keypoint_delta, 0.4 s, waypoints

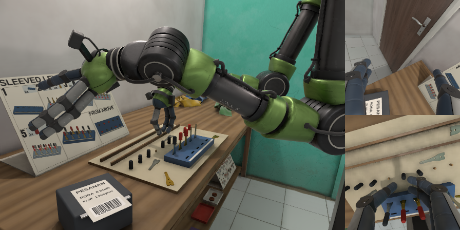R -25 284 818, 1 100 0, 59 -1 81, 21, tips 0 -20 146, 12 18 147, -12 18 147. L -228 103 422, -84 50 -19, -39 -32 86, 126, tips 0 75 145, 12 -74 147, -12 -74 147. Base. Camera 364, 1 27 96, 100 -4 0

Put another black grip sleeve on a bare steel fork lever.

R502544502494500495500501503t500500500i500500500m500500500 L499501500500499500500499500i500500500 B500500500
